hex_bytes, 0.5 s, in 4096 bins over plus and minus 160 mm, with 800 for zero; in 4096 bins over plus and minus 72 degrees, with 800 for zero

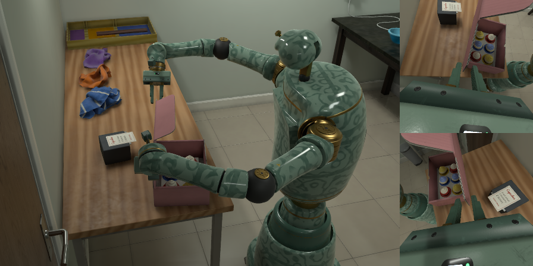R -166 845 1491, 1 71 -70, -100 -4 -5, 24. L -138 845 1051, -10 71 69, 99 4 10, 24. Base. Camera 1083, 1 56 83, 100 -1 0

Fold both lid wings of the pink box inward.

7FB8049C67FD7FE806FFC7FD7FC9E4808800807FFF800800800
